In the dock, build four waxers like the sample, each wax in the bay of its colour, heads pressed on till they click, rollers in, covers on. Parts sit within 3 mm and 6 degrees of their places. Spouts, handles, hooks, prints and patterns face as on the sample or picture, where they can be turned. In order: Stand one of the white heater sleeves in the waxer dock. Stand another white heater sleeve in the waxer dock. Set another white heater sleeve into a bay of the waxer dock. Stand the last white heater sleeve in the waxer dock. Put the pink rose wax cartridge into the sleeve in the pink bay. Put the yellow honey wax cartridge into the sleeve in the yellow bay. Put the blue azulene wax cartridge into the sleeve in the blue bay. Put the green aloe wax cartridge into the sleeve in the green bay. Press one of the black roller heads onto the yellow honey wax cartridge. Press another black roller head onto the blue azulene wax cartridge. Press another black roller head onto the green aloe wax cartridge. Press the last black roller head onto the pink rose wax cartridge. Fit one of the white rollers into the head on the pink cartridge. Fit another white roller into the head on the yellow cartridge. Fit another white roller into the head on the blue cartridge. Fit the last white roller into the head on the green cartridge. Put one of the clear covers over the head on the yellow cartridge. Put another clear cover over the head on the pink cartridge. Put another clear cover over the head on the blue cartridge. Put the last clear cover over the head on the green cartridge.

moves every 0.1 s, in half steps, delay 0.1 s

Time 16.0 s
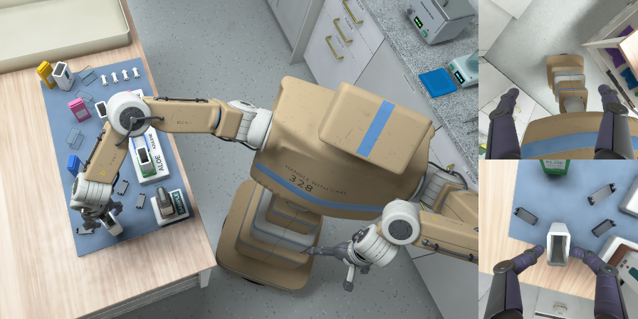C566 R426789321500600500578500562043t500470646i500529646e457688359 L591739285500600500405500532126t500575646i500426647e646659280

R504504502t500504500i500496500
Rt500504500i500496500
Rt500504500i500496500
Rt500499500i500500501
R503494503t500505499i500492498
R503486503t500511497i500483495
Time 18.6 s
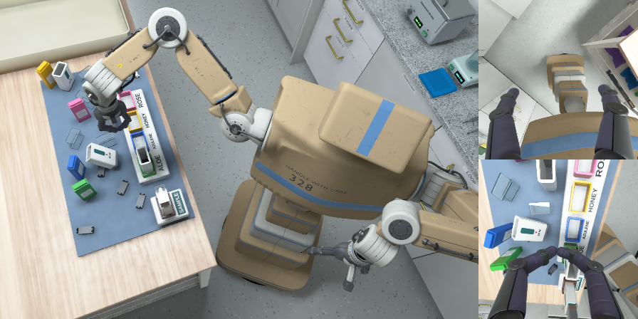C566 R431766391500600499591501541003t500488646i500508645e478671411 L591739285500600500405500532126t500575646i500426647e646659280

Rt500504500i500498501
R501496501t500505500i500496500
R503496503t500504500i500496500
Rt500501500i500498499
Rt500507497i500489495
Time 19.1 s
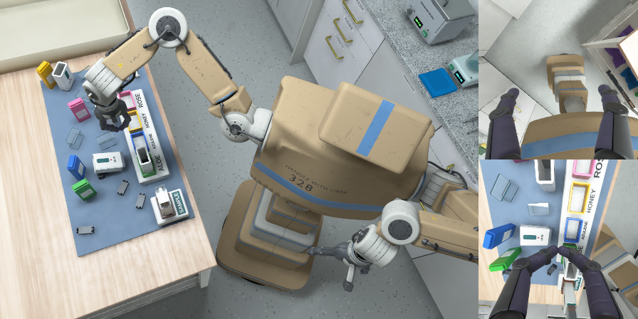C566 R431766391500600500591500541000t500492646i500507646e478671411 L591739285500600500405500532126t500575646i500426647e646659280

hold
Rt500503499i500495499
Ri500496499
R501500499501508501500t500497500i500501500
R496506496501518501500t500482502i500518502
R492510491504528502500t500467501i500532501
R488512490504534502500t500472500i500535500
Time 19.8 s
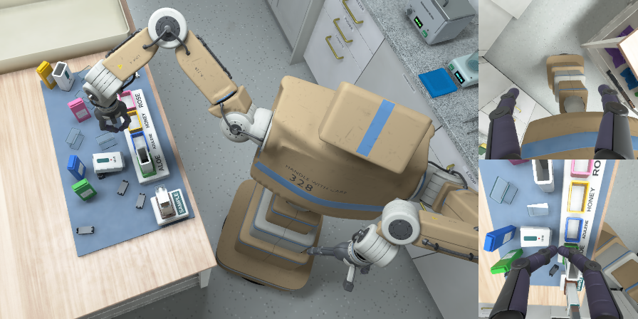C566 R430767390500600501594500534016t500482647i500514648e476672410 L591739285500600500405500532126t500575646i500426647e646659280

R488514487506538503500t500478498i500526498
R488514487506538503500
R489516488506538500500
R488516490506538500500
R488514490506538500500
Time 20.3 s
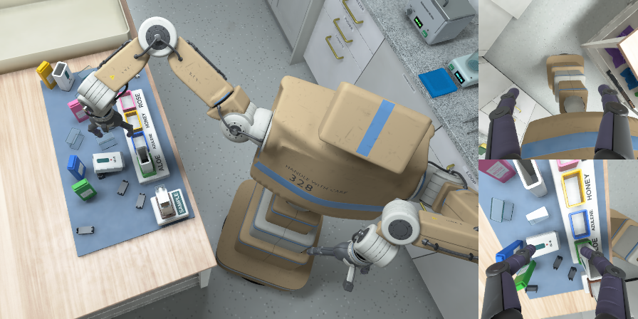C566 R426772387500600506600500500075t500454646i500546647e469677406 L591739285500600500405500532126t500575646i500426647e646659280

R489514488506538500500
R489514488506536500500
R486514488506536500500
R486512488506536497500
R488514490506538497500
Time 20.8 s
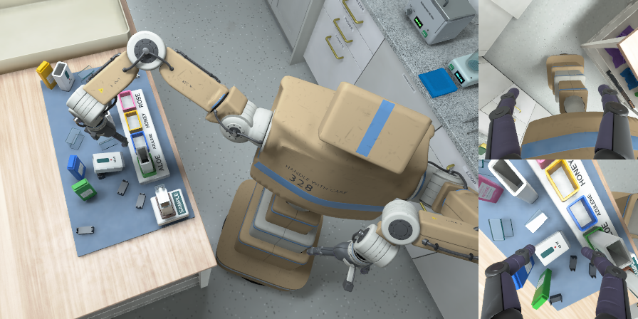C566 R422776384504599511594500466076t500454646i500546646e462684399 L591739285500600500405500532126t500575646i500426647e646659280

R488514490504538499500e476524462
R488514490504538499500e479518457
R486514488506536497500e479518448
R489514488506536497500e480524453
R489516488503538497500
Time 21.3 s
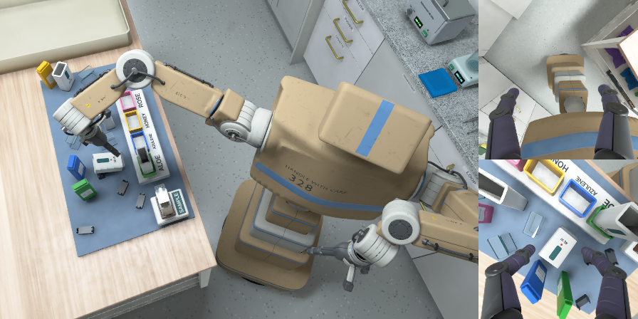C566 R417781380511599513578500437076t500454646i500546646e457689388 L591739285500600500405500532126t500575646i500426647e646659280

R488514490503538497500
R486514491503536497500
R488514490503536497500
R488514490502538496500
R489514491503538494500
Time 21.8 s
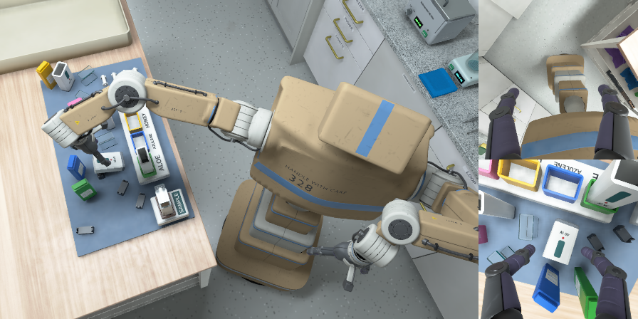C566 R413786377519598511552500414076t500454646i500546646e453697377 L591739285500600500405500532126t500575646i500426647e646659280

R490512493503532494500
R495510494502526496500
R497506497500518500500
R501504501
R503502503
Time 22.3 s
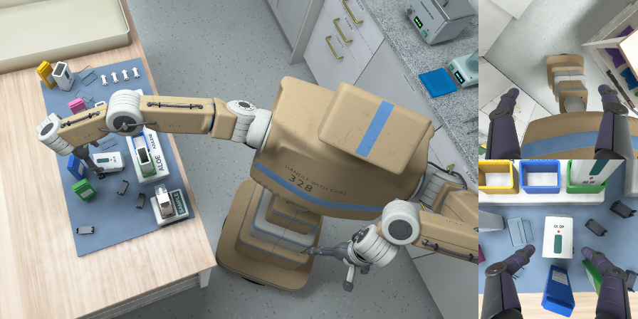C566 R411789375524597508530500404076t500454646i500546646e452704370 L591739285500600500405500532126t500575646i500426647e646659280

Re501496499
hold
R506496503500500500500
R506496503
hold
hold
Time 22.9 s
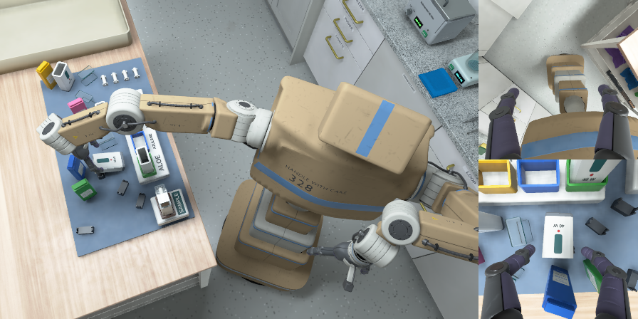C566 R411790375524597508530500404076t500454646i500546646e452703371 L591739285500600500405500532126t500575646i500426647e646659280

hold
hold
R507496502
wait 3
R507504502
R511514503
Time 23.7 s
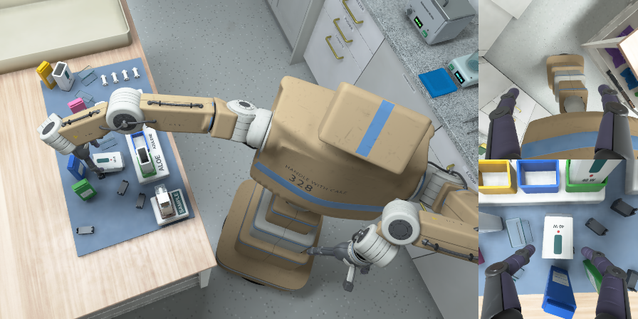C566 R411790375524597508530500404076t500454646i500546646e452703371 L591739285500600500405500532126t500575646i500426647e646659280

R515526505
R515532505
R515534505
R514532503t500505500i500495500
R511524503
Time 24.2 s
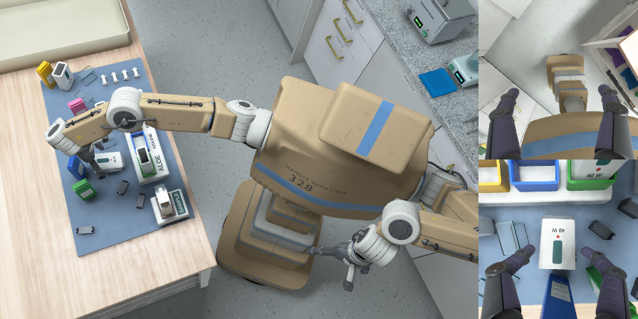C566 R414798376525597508530500404076t500454646i500546646e451706374 L591739285500600500405500532126t500575646i500426647e646659280

R508512503t500505500i500495500
R506504503t500505500i500495500
Rt500505500i500495500
Rt500499500i500495500
Rt500503500i500494500
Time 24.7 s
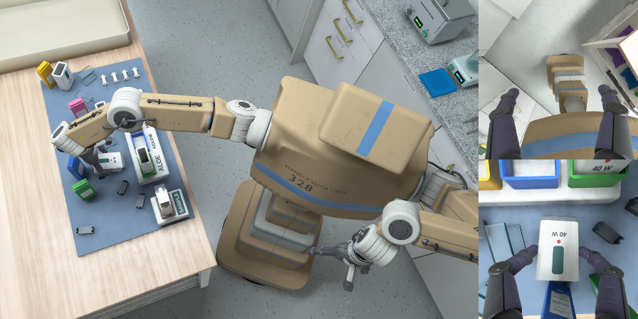C566 R414802376524597508530500404063t500460646i500539647e451707374 L591739285500600500405500532126t500575646i500426647e646659280

R504494502t500513498i500481497
R506486503t500523495i500470492
R506476503t500525494i500466490
R504456502t500526493i500464489
R504438502
R506420500
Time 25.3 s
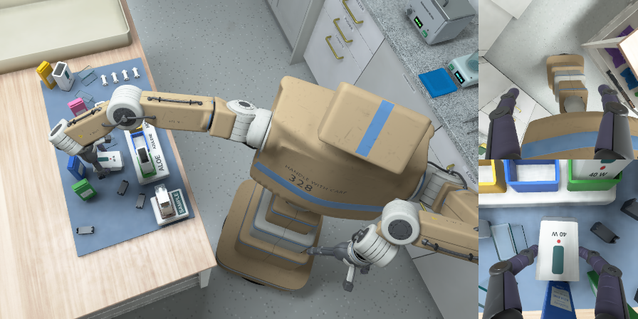C566 R414796376524597507530500404058t500463646i500537646e452702375 L591739285500600500405500532126t500575646i500426647e646659280

R507414502t500525494
R507418502
R506430503
R504444502
R504456502
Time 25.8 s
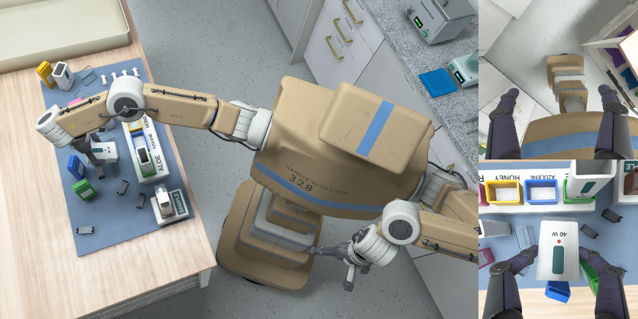C566 R414777376524597507530500404058t500463646i500537646e454692374 L591739285500600500405500532126t500575646i500426647e646659280

R507470502
R506480503
R504488502
R504494502
hold
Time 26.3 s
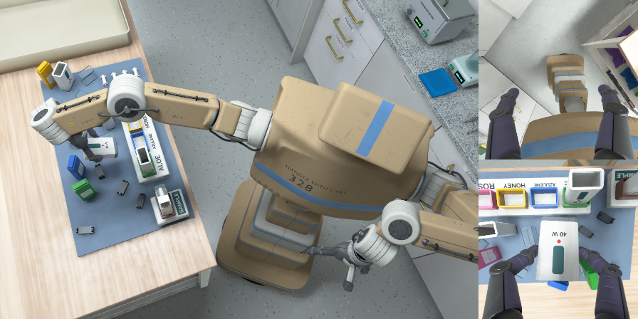C566 R414772376524597507530500404058t500463646i500537646e455690373 L591739285500600500405500532126t500575646i500426647e646659280

hold
hold
B499500499
B493500490
B482501473
B470502456
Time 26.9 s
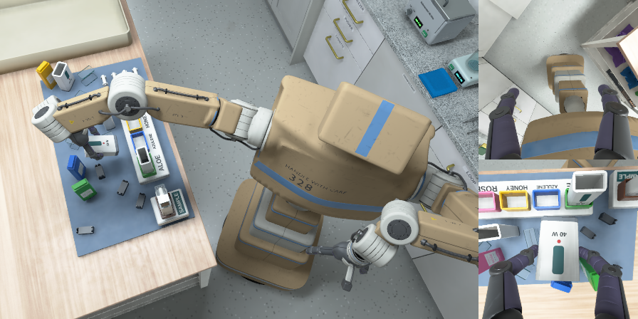C566 R416772384525597507527500404058t500463646i500537646e456690380 L589739287500600501406500535126t500575646i500426647e645659281

B461503443
B458503438
B460503441
B466502450
B477502466
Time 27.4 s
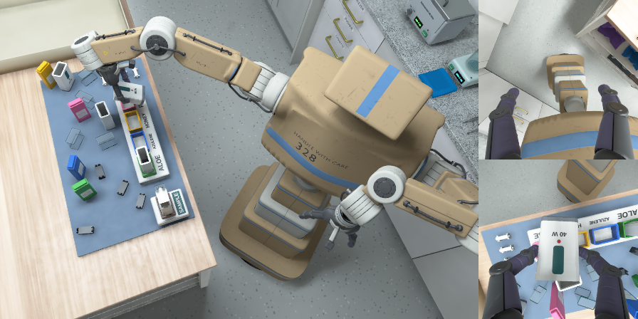C566 R435772439525597501506500400058t500463646i500537646e473690425 L585738309500600500415500553126t500575646i500426647e637659290

B490501484
hold
hold
hold
hold
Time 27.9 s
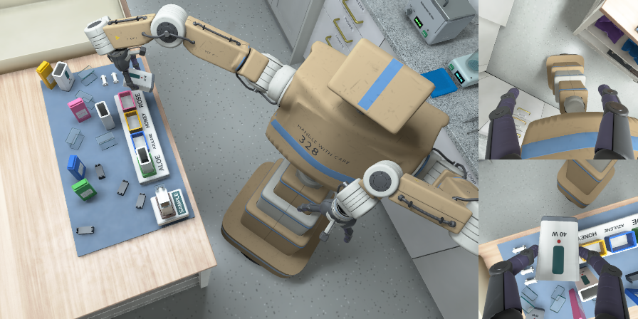C566 R438772444526597501503500400058t500463646i500537646e476691431 L584739310500600500417500556126t500575646i500426647e636659291

hold
hold
hold
hold
hold
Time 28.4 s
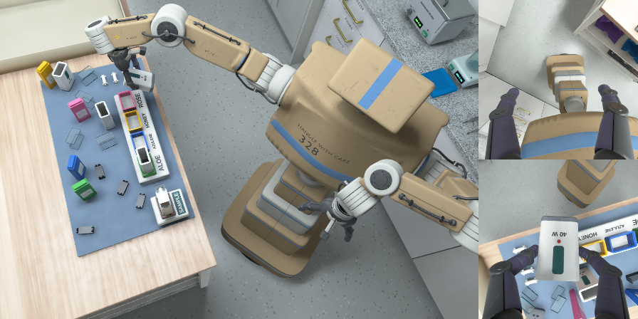C566 R438772444526597501504500400058t500463646i500537646e476691431 L584739311500600500417500556126t500575646i500426647e636659291

hold
R504498502500498511500
R501500499498494521500
R502500496498492527500e540486589
R500500497498492530500
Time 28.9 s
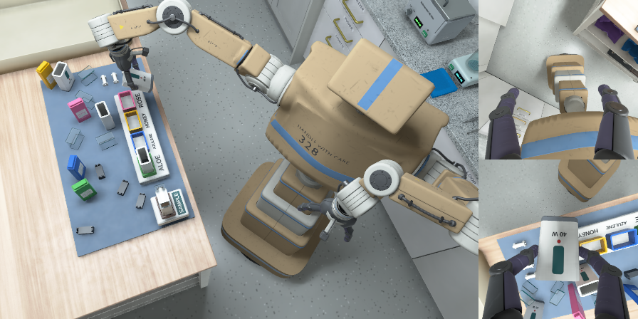C566 R437772445514599501507500400058t500463646i500537646e481688443 L584739311500600500417500556126t500575646i500426647e636659291

R497502494498492532500e550490579
R496502493496492531500
R495502494495490538500e555480558
R495506494491486546500e567480563
R497508494490486551500e572492565
